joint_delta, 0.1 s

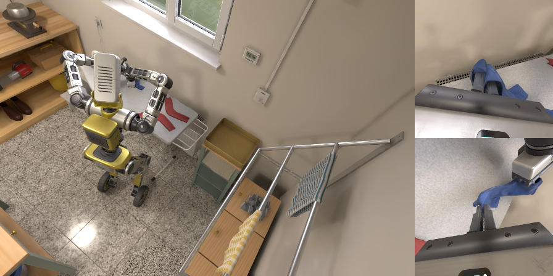R joints 127 4 -109 99 -79 60 -21, 424 86 992, 39 19 -90, 82 37 43, 5. L joints -58 136 38 100 -50 -3 -25, 598 156 958, 70 -56 -45, -66 -74 -10, 4. Torso joints 329. Base. Camera -681 -676 2195, 60 6 -80, 33 -93 18

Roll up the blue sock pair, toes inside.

R475465505453539527492502 L500501499500500499500496
